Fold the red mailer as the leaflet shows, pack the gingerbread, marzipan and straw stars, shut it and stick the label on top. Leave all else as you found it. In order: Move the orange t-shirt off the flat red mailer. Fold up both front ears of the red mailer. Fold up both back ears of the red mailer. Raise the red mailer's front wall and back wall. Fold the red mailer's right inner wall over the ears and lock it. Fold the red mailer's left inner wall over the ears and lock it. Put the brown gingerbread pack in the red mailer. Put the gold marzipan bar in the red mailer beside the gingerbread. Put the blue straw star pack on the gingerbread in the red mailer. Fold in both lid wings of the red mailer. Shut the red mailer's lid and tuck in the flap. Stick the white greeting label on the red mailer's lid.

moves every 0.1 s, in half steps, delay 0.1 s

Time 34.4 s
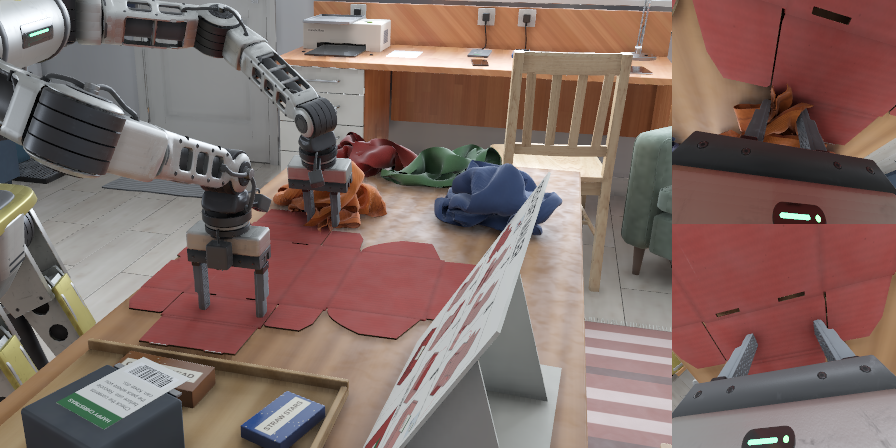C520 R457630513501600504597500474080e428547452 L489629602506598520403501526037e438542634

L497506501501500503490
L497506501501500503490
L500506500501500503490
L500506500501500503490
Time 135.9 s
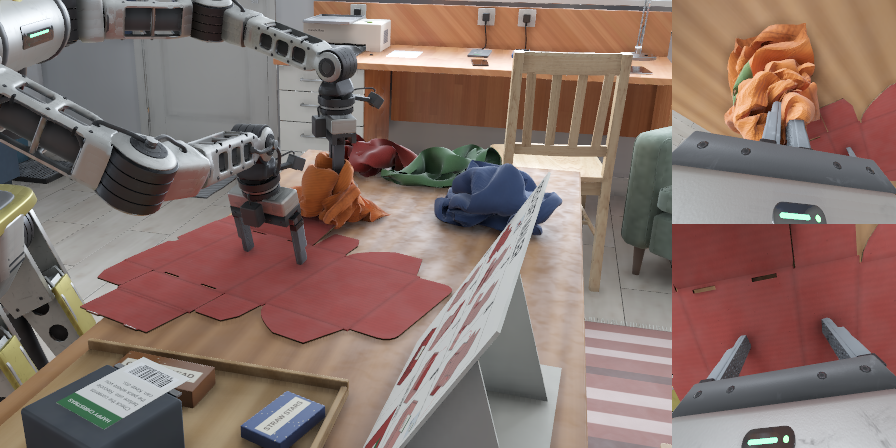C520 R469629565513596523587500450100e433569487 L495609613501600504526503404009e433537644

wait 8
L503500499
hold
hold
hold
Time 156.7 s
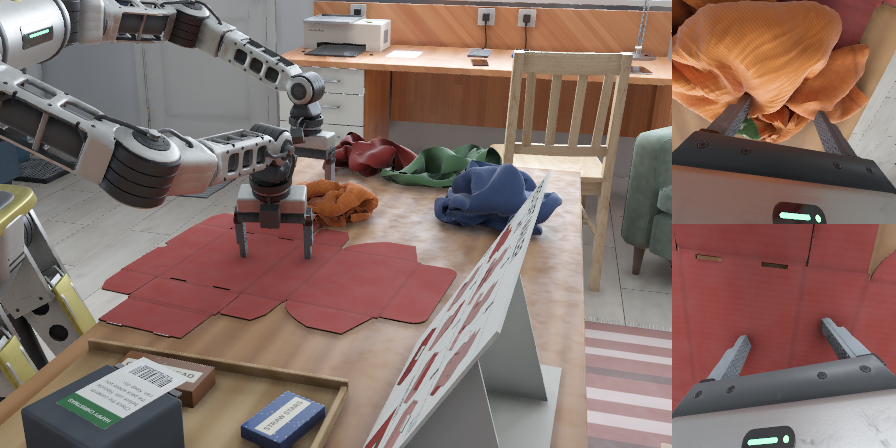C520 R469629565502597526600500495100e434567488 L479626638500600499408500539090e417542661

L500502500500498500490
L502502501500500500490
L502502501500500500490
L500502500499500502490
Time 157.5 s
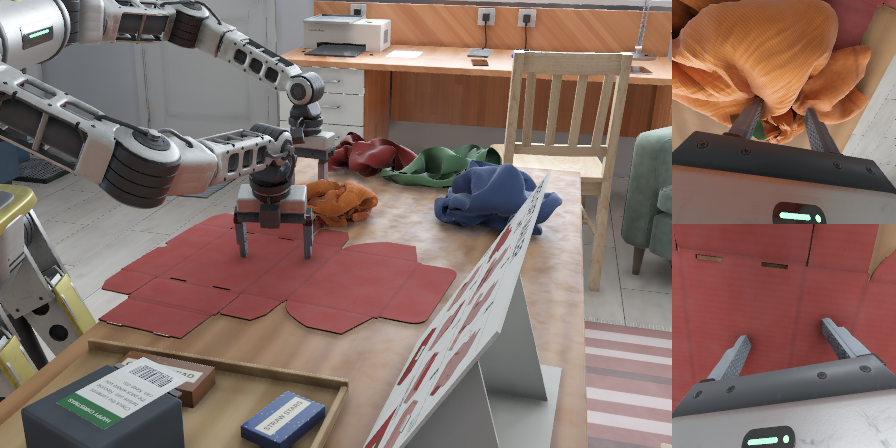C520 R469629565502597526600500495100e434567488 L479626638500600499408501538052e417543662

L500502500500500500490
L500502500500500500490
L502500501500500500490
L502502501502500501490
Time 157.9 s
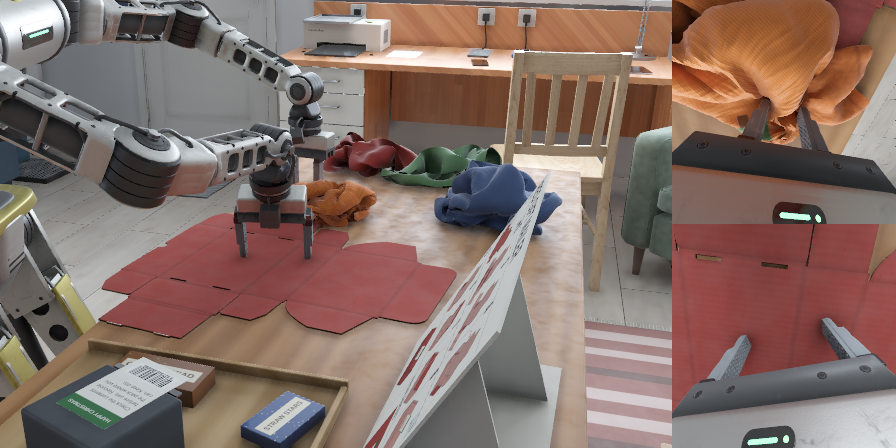C520 R469629565501597526600500495100e434567488 L479626638501600499408501538033e417543662

L502502501502500501490
L500502500500500500490
L500500500500500500490
L502500501499500502490
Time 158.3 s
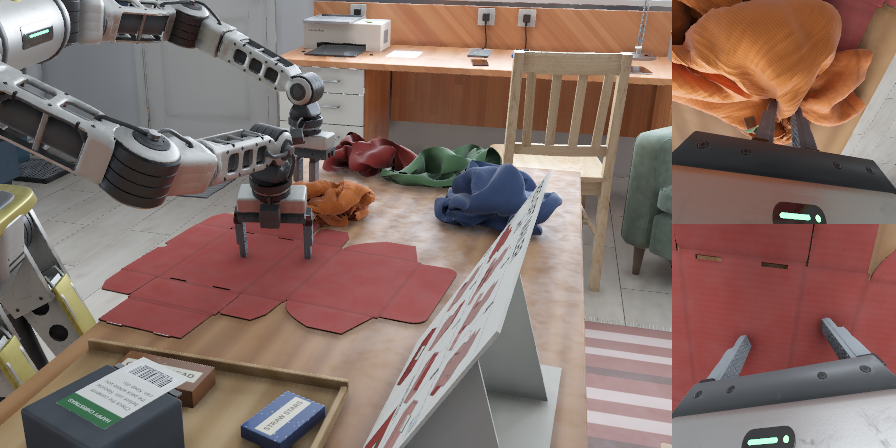C520 R469629565502597526600500495100e434567488 L479626638500600499408501538014e417543662

L502502501499500502493
L500502500500500500494
hold
L502502501
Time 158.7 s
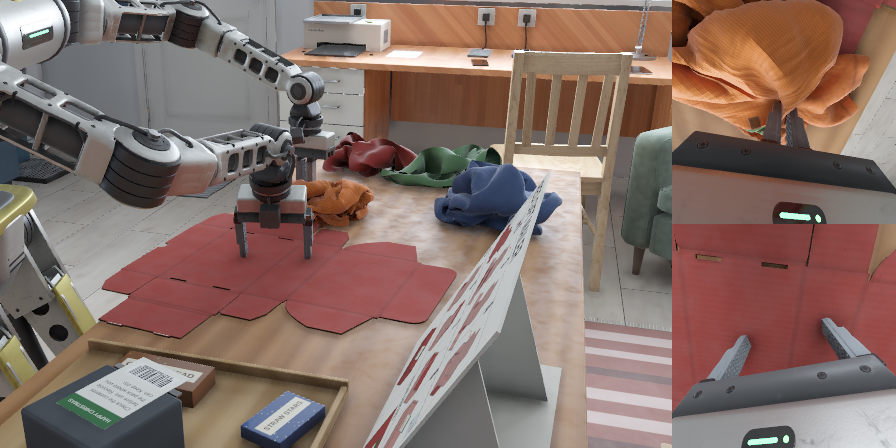C520 R469629565502597526600500495100e434567488 L479626638500600499408500538008e417543662

hold
hold
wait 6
L506480502499506497500
L511460502501512496500e496476507
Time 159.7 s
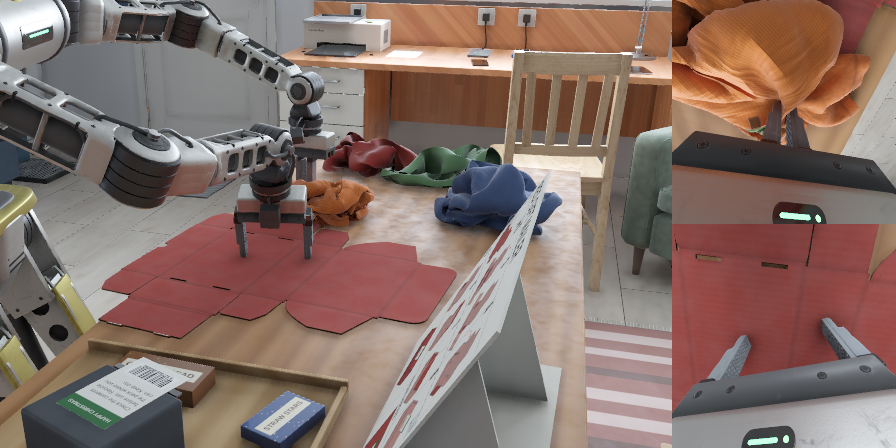C520 R469629565502597526600500495100e434567488 L479626638500600499408500538008e417543662

L515448503499514494500
L516450501499514494500
L519452500499514494500
L524454499499514494500
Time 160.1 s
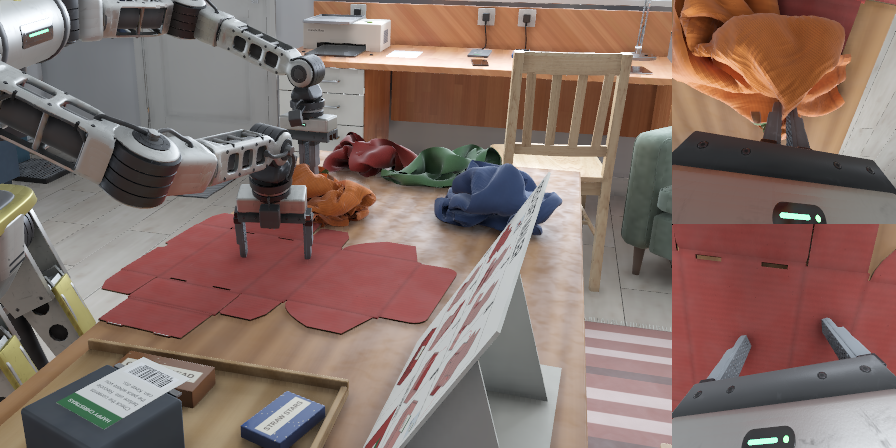C520 R469629565502597526600500495100e434567488 L482616639504600499412504547008e416538663

L532458499501514496500
L538464496502514494500
L544470495500514493500
L548476493499514494500
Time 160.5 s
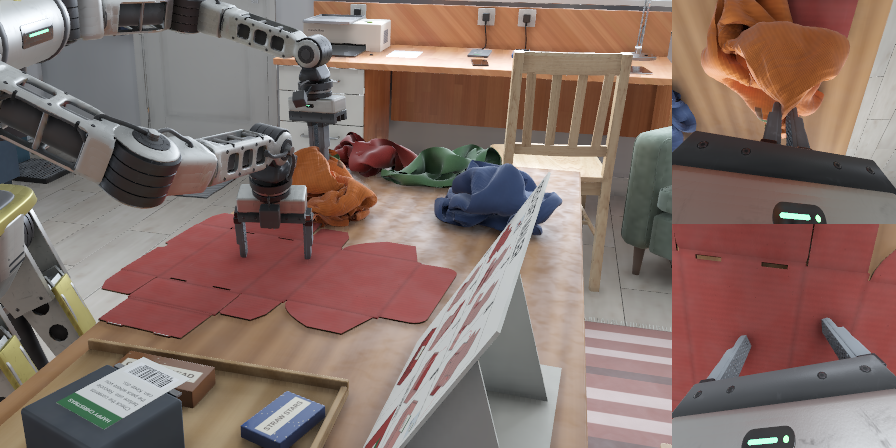C520 R469629565501597526600500495100e434567488 L488607638508600498417507556008e418535662

L549482491499514494500
L550486490500514493500
L549490487500514493500
L550492482500514493500
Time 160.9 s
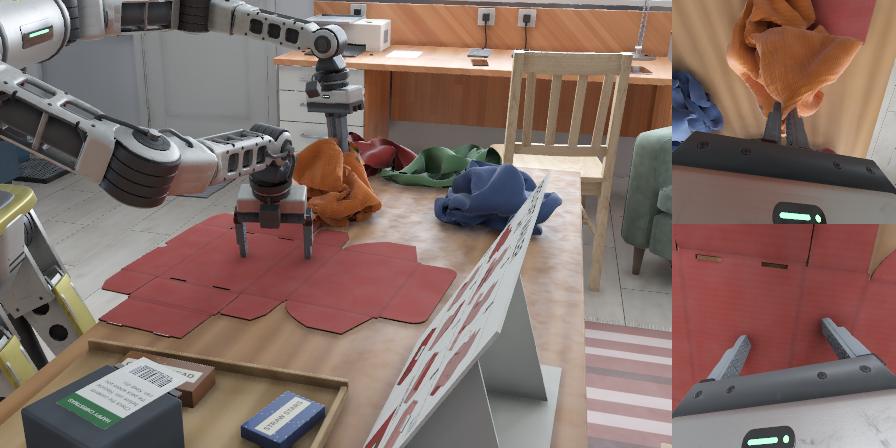C520 R469629565502597526600500495100e434567488 L498602637512599497424511564008e423535657

L550496478501514496500e532496459
L547500476501514496500
L547502471500514493500
L543506471500514493500
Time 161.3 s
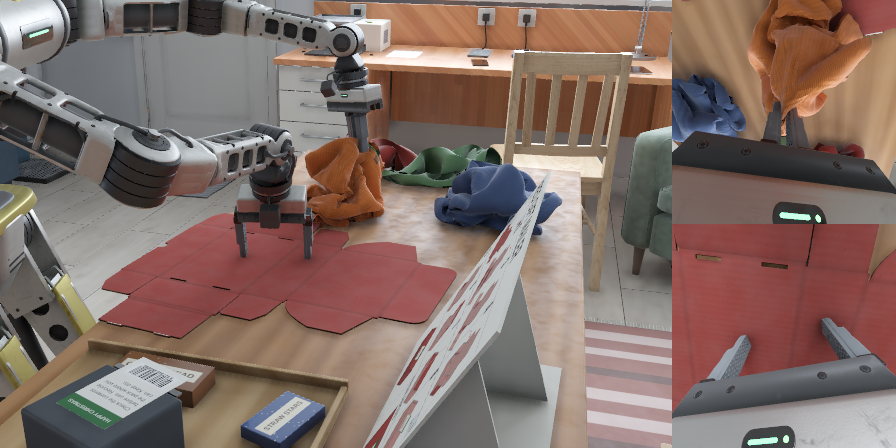C520 R469629565501597526600500495100e434567488 L508601632515599495431514571008e430535648

L542508468500514493500
L540508469500514493500
L525506480
hold
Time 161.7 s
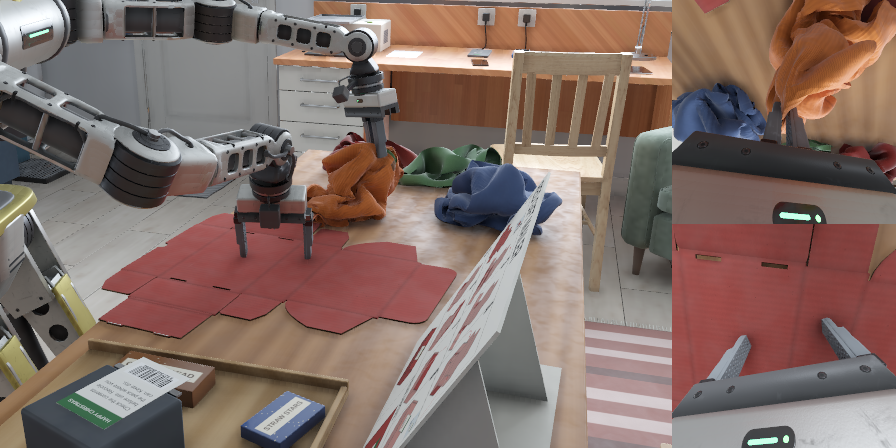C520 R469629565502597526600500495100e434567488 L517602626519598493440517578008e436538639

L503500502
L502500501500502500500
hold
hold
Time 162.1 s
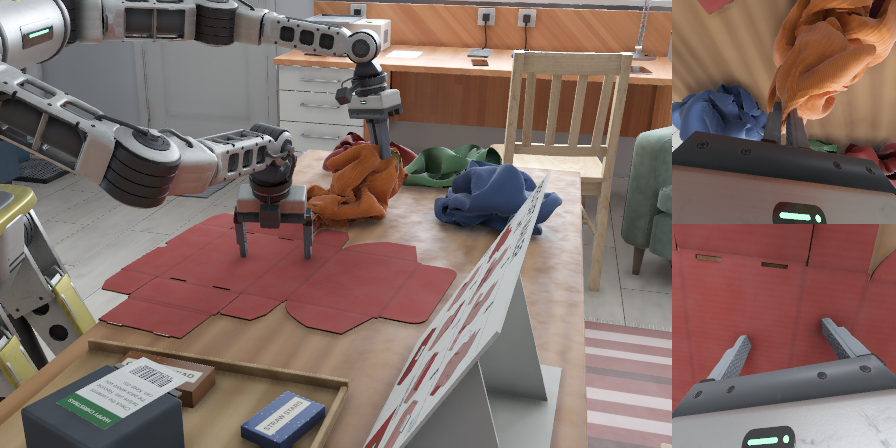C520 R469629565501597526600500495100e434567488 L518603625520598493441517579008e437539637

hold
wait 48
L501482498
L499462494499500497500
L500450493
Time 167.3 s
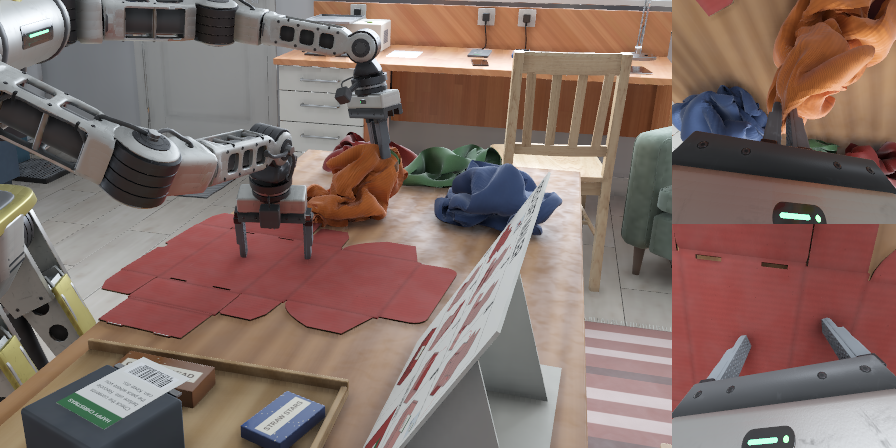C520 R469629565501597526600500495100e434567488 L518601625519598493441517579008e437538637

L497452493
L497454493
L497454491499502497500
L495454489e495472511
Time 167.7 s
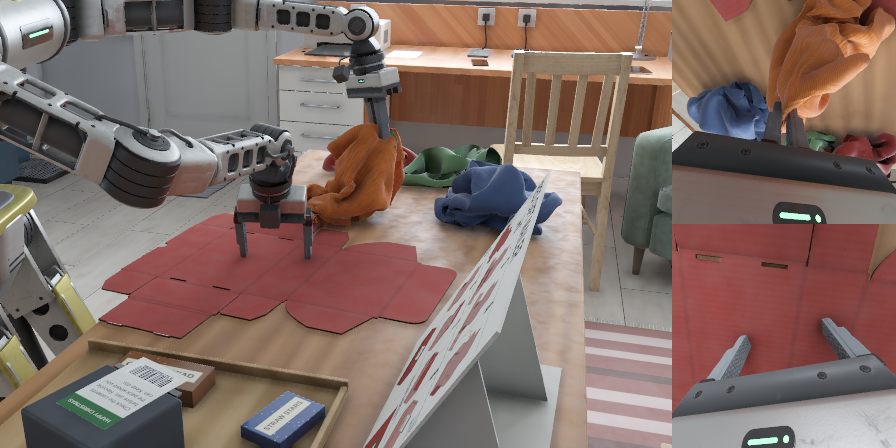C520 R469629565501597526600500495100e434567488 L517591623521598493441518579008e435533640

L493454488498500499500e491472511
L492454487498500499500e491474511
L492456487499500497500
L490456486499500497500
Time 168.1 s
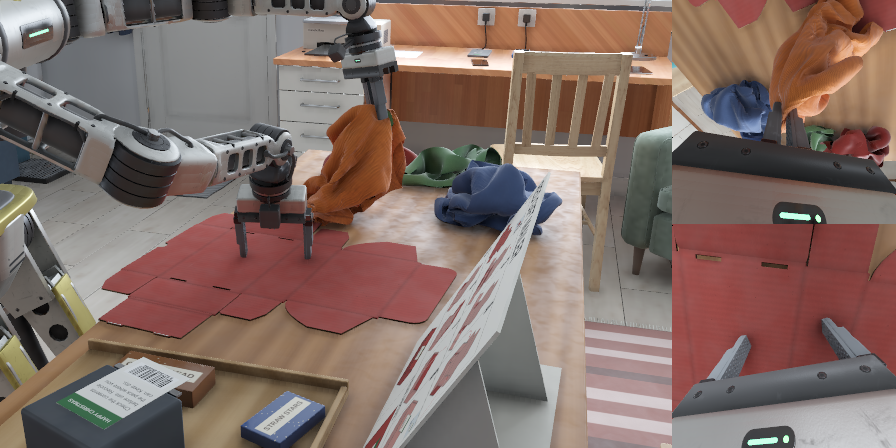C520 R469629565501597526600500495100e434567488 L515581620522597493442519579008e434527643

L488456485
L488456485498502499500
L490458486
L496474492498500499500
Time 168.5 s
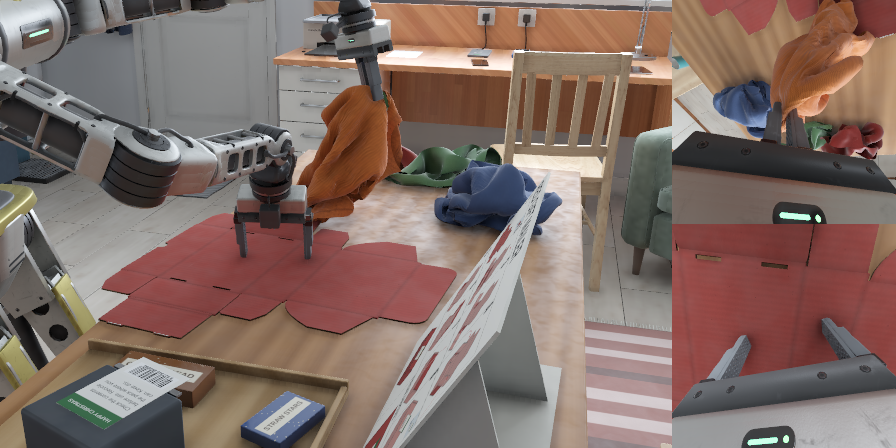C520 R469629565501597526600500495100e434567488 L513571617524597492442520579008e432523645

hold
hold
hold
L500500500
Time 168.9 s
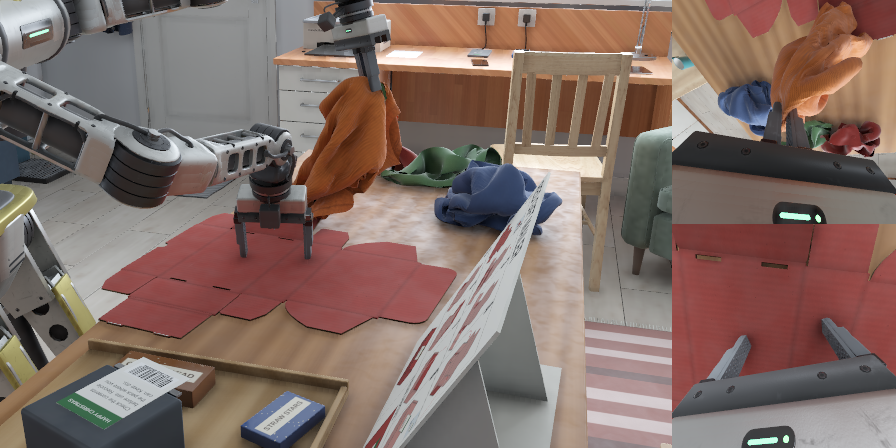C520 R469629565501597526600500495100e434567488 L512568616524597492442521579008e431522645

hold
hold
hold
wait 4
L519516493499500494500
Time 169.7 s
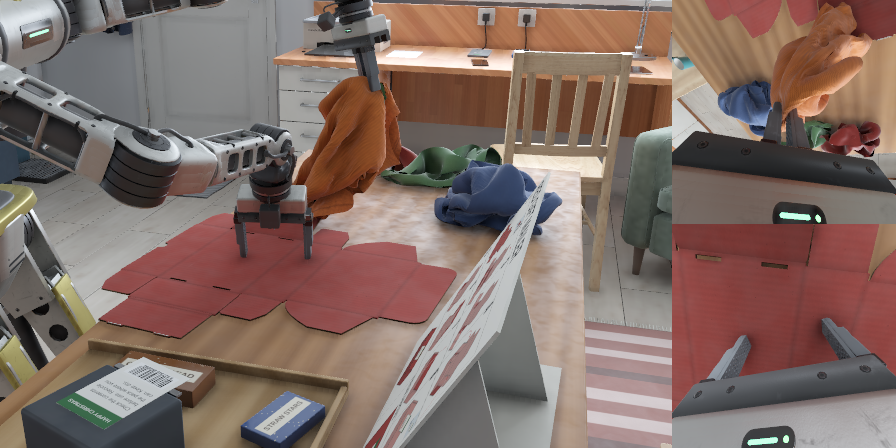C520 R469629565501597526600500495100e434567488 L512568616524597492442521579008e431522645

L533530486498500492500
L540538483497500491500
L539536485498500489500
L536538485498500489500
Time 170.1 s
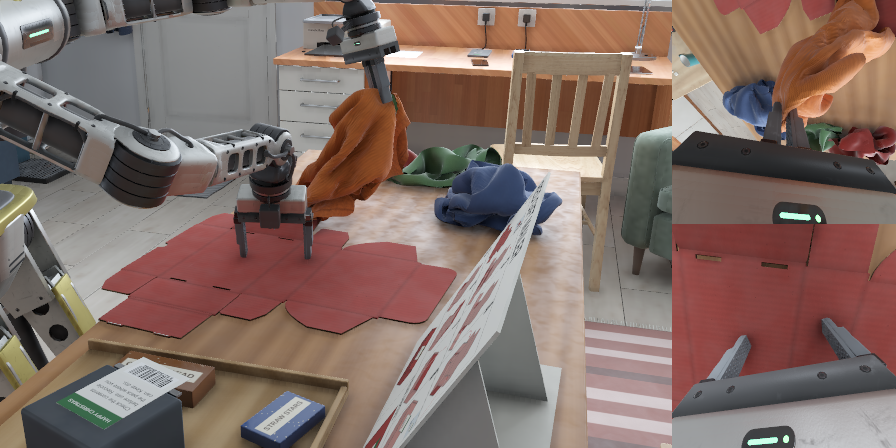C520 R469629565502596526600500495100e434567488 L518574614529595490443526578008e433525642

L534538481498502489500
L532540480498502489500e512514482
L530542479498500489500
L528542480495500489500
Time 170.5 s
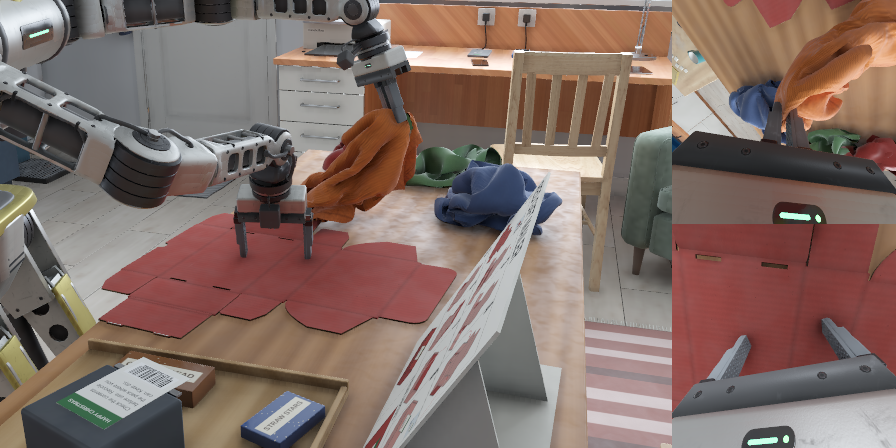C520 R469629565502597526600500495100e434567488 L525582610536593489445531578008e436529638

L525544480495500489500
L522546481498500489500
L519546479498500489500
L515548477497500491500
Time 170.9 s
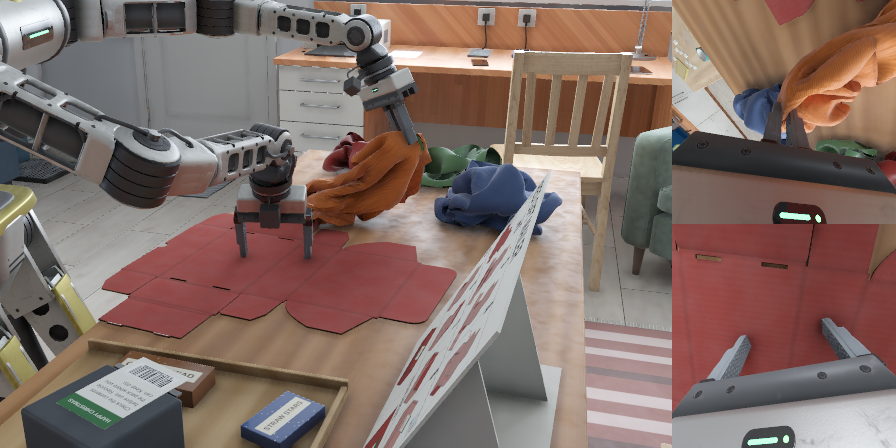C520 R469629565502597526600500495100e434567488 L530591605543589487448536577008e438534635

L513548477497500491500
L513548477498500489500
L513548477498500489500
L513548477497500491500
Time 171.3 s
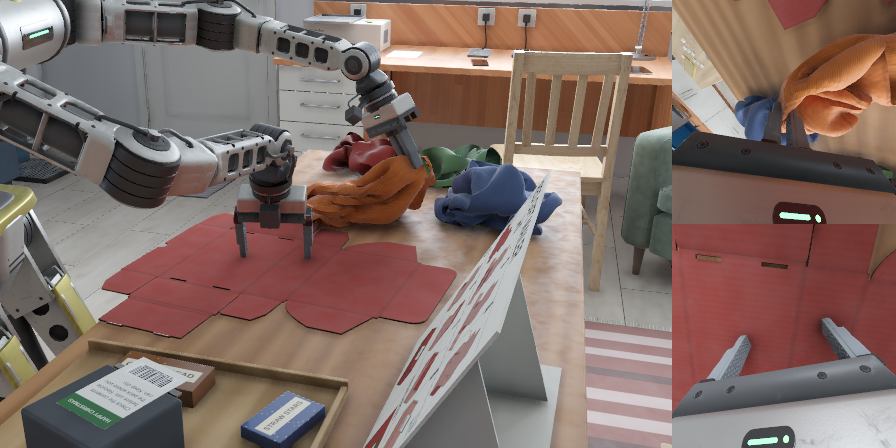C520 R469629565502597526600500495100e434567488 L532601600549586485450541576008e438540633

L513548477497500491500
L513548477498502489500
L511546479497500491500
L507528486497500493500
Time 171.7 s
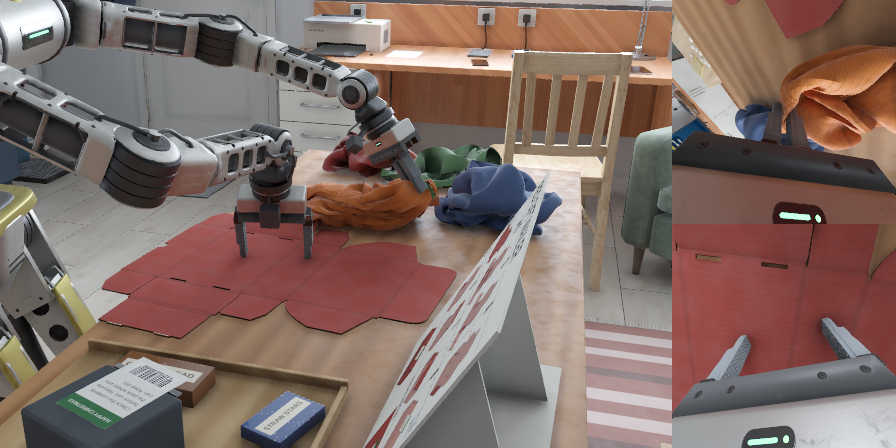C520 R469629565502597526600500495100e434567488 L535612596555582483454546576008e439547629

L504510493
hold
hold
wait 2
L486516507e494496520
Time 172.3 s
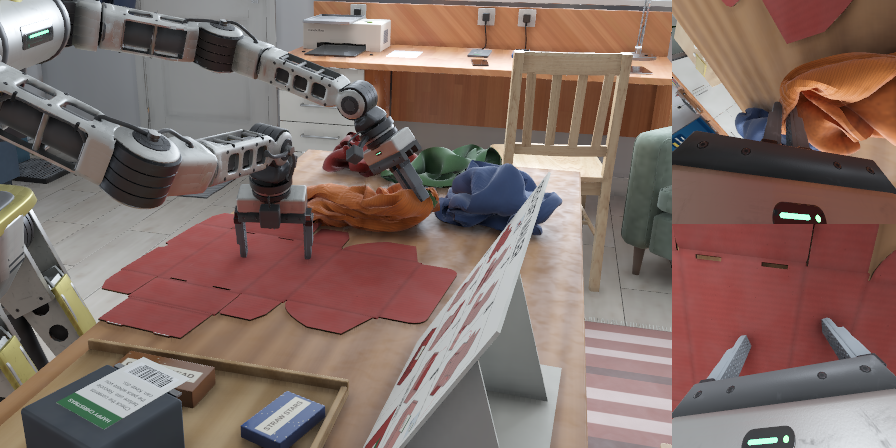C520 R469629565502597526600500495100e434567488 L535614594556581483454548575008e439549627

L471528515500500500532e489496536
L477522513
L492510504
hold
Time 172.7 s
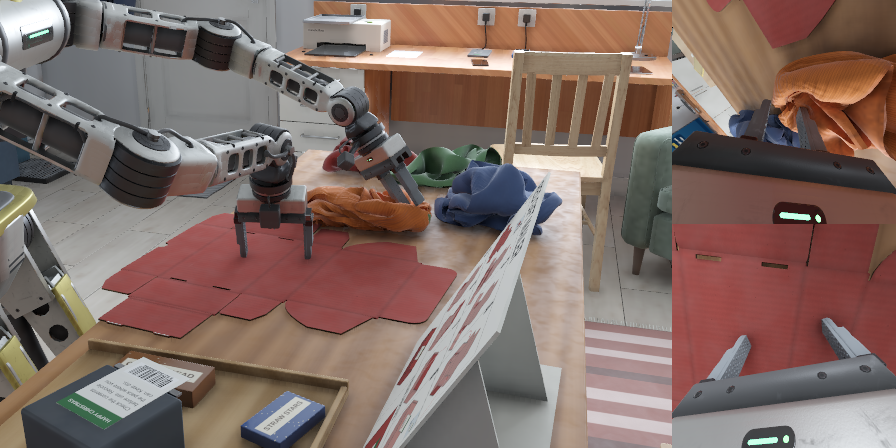C520 R469629565502597526600500495100e434567488 L531617596556581483454548575040e437549632

hold
hold
R500508500500500500491 L498494503499500502500
R497488505503506499500 L488460514494496513500
R496466514506510499492 L480424527492490523500
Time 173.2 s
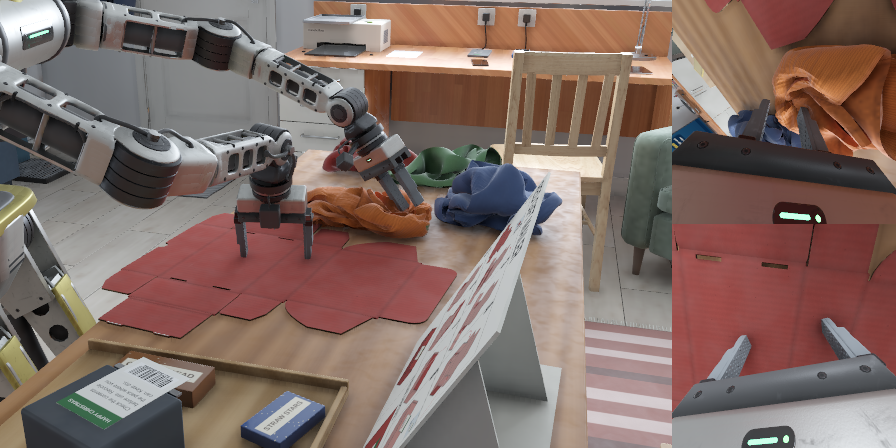C520 R469629565501596526600500495091e434567488 L531617596556581483454548575040e437549632

R489462531509512497500e504490501 L465412539490488529500
R485476545509514497492e502494511 L453422550489488531500
R481490555508514498500 L442446563489488531500
R480494556508514498491 L434470571489488531500
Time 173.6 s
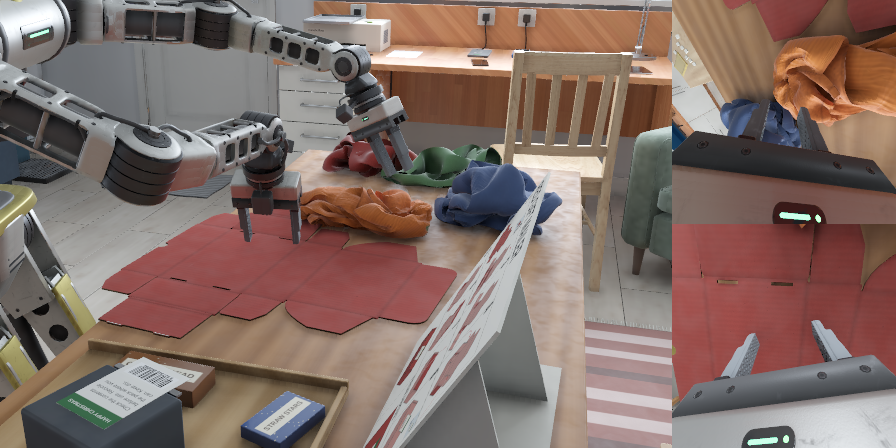C520 R467623571505595531599499486075e435566488 L524601604541589481440542568040e435539640

R478498555508512498500 L428486577489488531500
R478498555508512498491 L425492578487488530489e463488552
R480498556508514498500 L425496578487488530500
R480498556508514498492 L423502574489488531487
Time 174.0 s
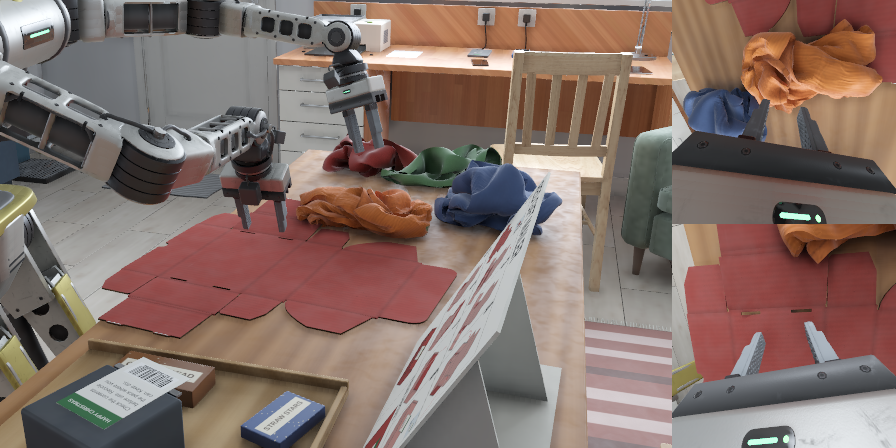C520 R462623583510593536597499476057e434568495 L509596620523594476426533558029e427536652

R480500556508512498500 L421520565489488531500
R483506556508512498491 L419538557489488531491
R488516554509514497500 L422554542489488531500
R491522549509512497500 L428564529490488529495
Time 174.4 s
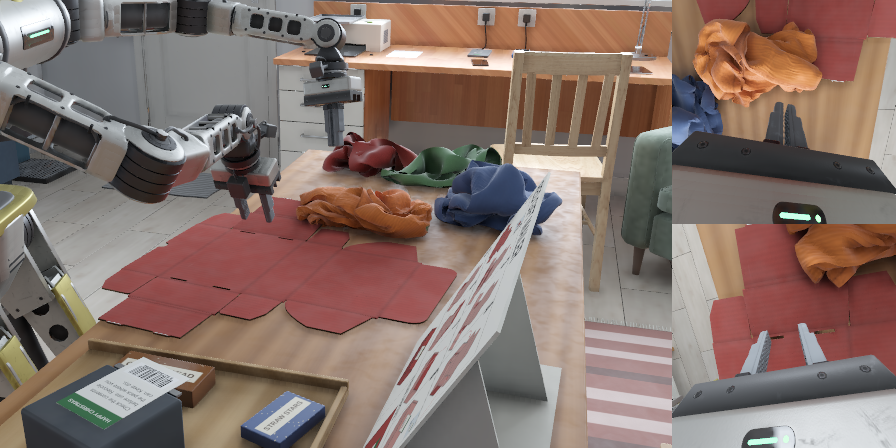C520 R458623595514590540594500467040e432571503 L492600634505595469415520549004e419538661

R495516530506508499500 L436564520492490526500e486520510
L445556519492492523500e489516505
R500510500 L455546514492492519500
R501520498 L465536510495494516500
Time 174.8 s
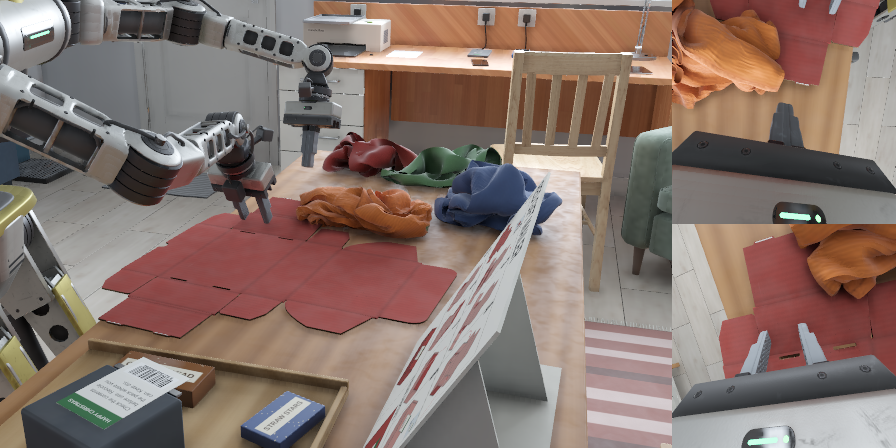C520 R457626602518588543592500461040e429573508 L478613639489592463409506541000e415542663

R500524500 L481520507
R500518500 L494506501
hold
hold
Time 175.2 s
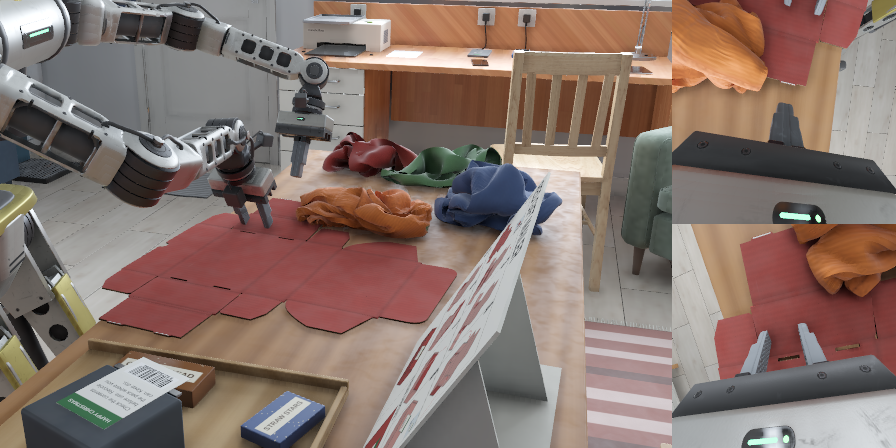C520 R457628602519588544592500461040e428574509 L474617641484590460408500539000e415544663

hold
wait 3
L497530493
L493556486
L491558485
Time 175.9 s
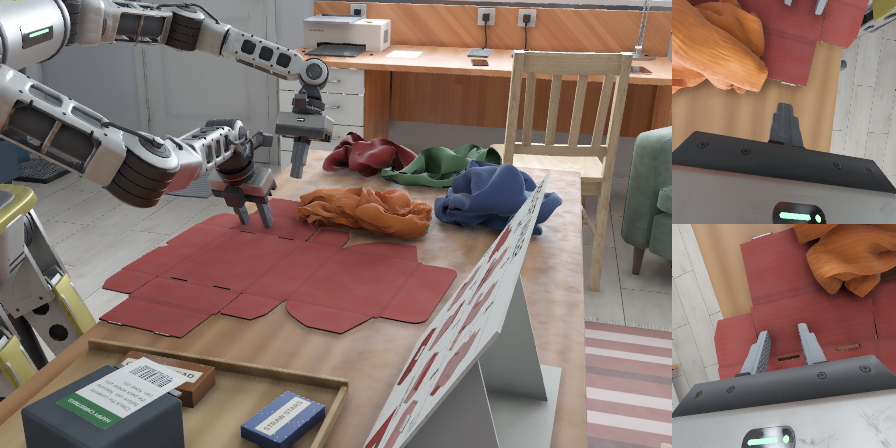C520 R457628602519588544592500461040e428574509 L473620640484590460408500539000e415545663

L494542484
L492524480
L490510475
L490500475
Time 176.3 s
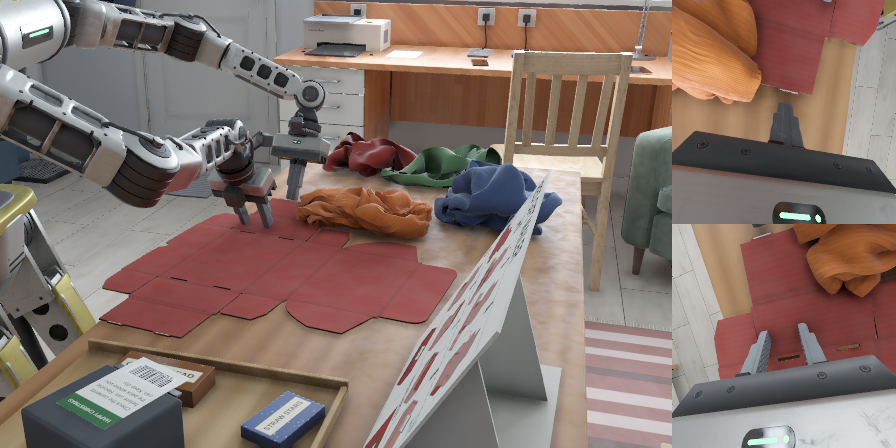C520 R457628602519588544592500461040e428574509 L471629636483590460408500539000e415550662

L490498475
L492490480
L491480477e495484508
L493472481e497480508
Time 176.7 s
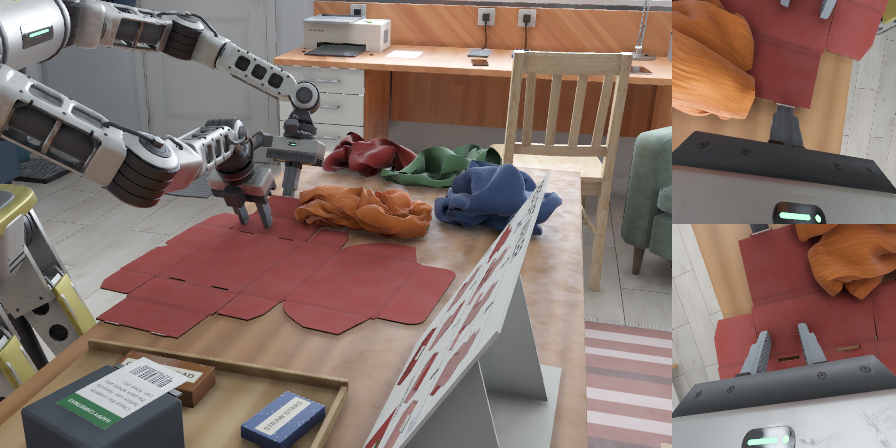C520 R457628602518588543592500461040e429574509 L469628632484591461408500538000e413549663

L494468484
L493468481
L493470478
L492474476
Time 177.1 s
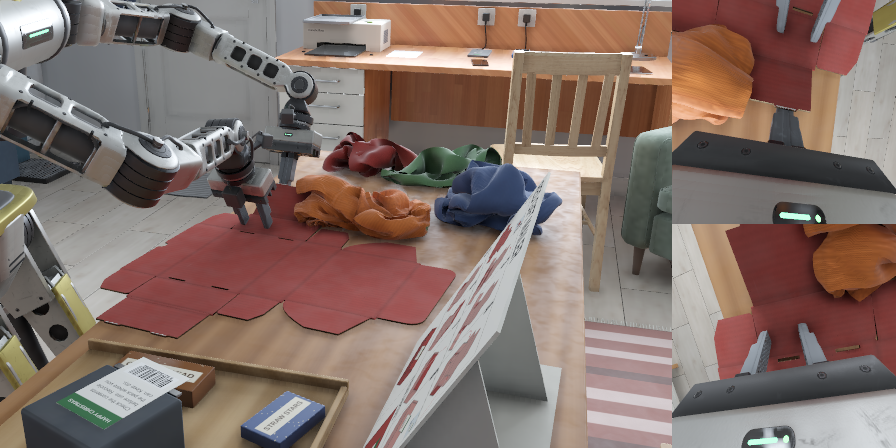C520 R457628602518588544592500461040e429574509 L468622628484590461408500539000e412545665

L490476475
L488480471
L488484468
L488490468
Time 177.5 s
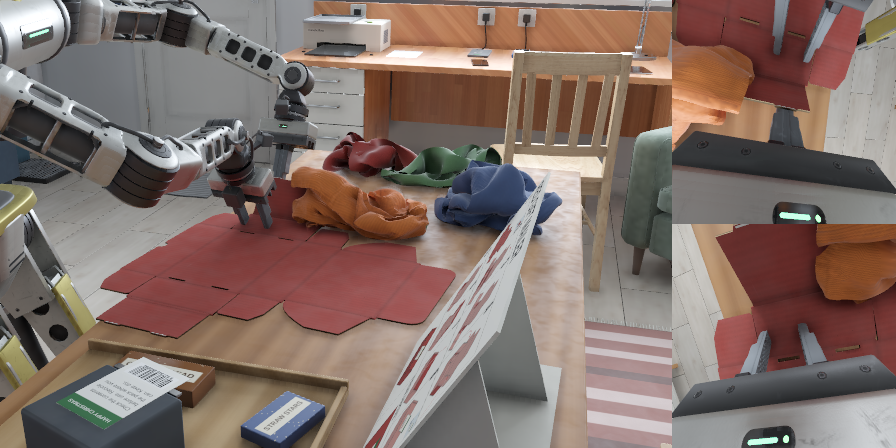C520 R457628602518588543592500461040e429574509 L465617622484590461408500539000e410543667

L489494469
L488498471
L488502471
L493504481
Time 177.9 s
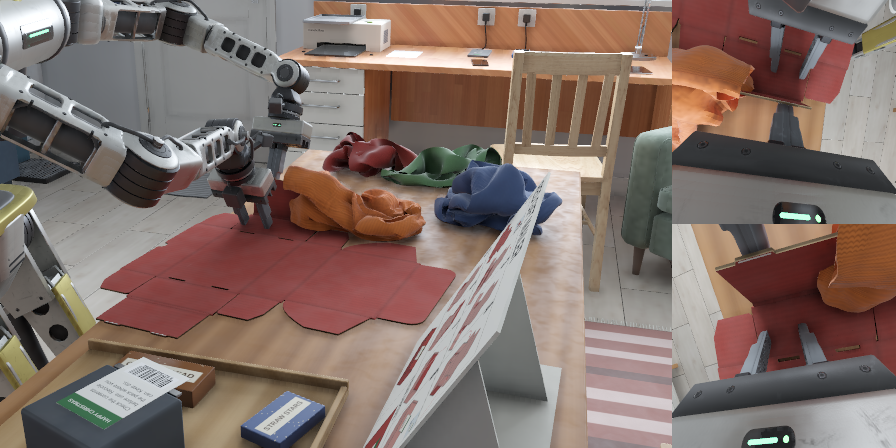C520 R457629602518588543592500461040e429574509 L463615616484591461408500539000e410542667

hold
L499502497
hold
hold
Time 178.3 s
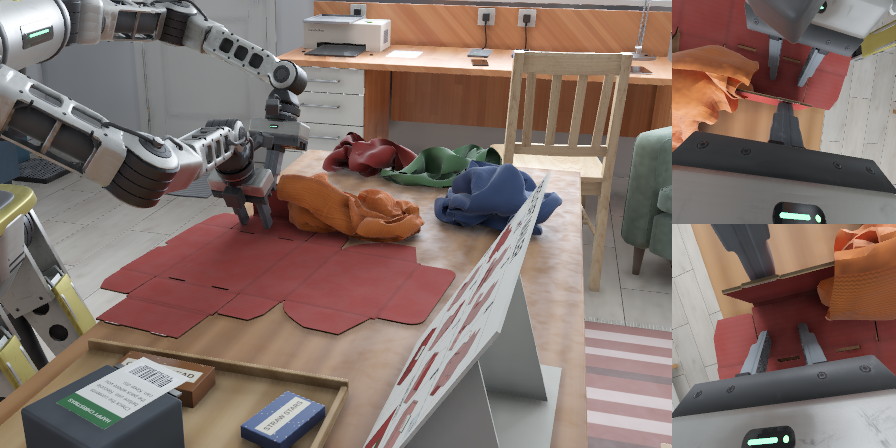C520 R457629602518588543592500461040e428574509 L462615614484590460408501539000e410543667

hold
hold
hold
hold
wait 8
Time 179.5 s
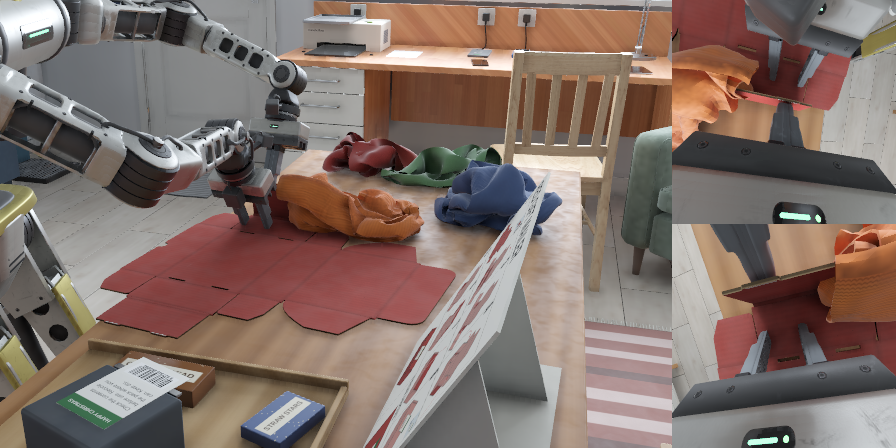C520 R457629602518588543592500461040e428574509 L462615614484590460408501539000e410543667

hold
hold
hold
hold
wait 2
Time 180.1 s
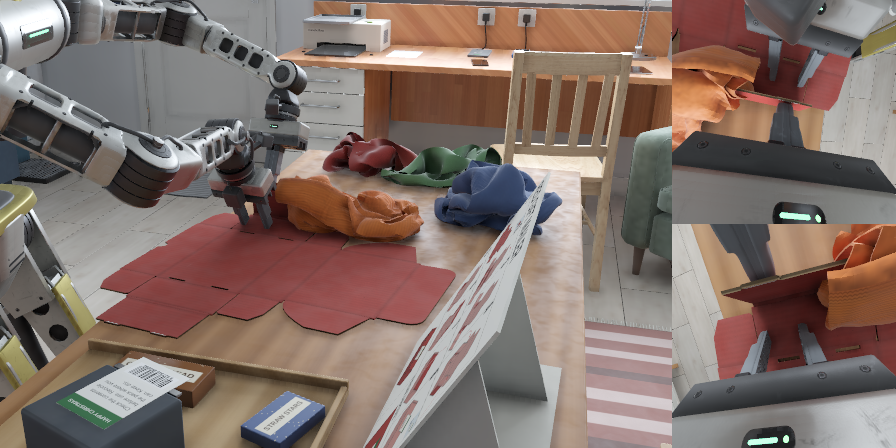C520 R457629602518588544592500461040e429574509 L462615614484590460408501539000e410543667

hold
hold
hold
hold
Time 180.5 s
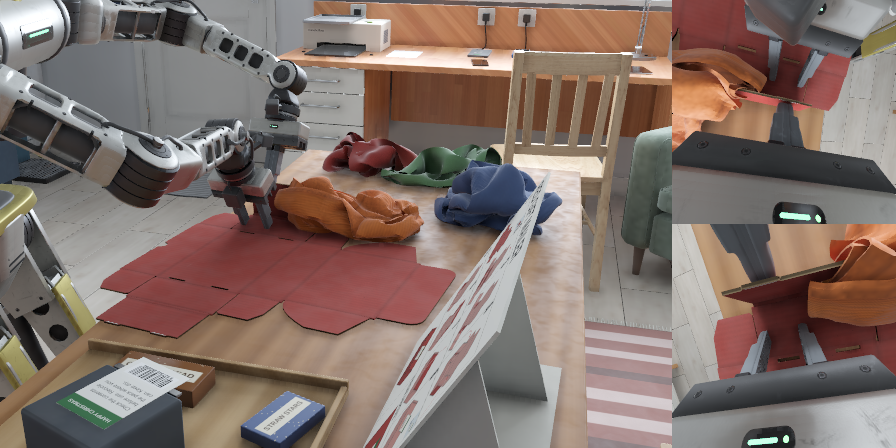C520 R457629602518588544592500461040e428574509 L462615614484590460408501539000e410543667

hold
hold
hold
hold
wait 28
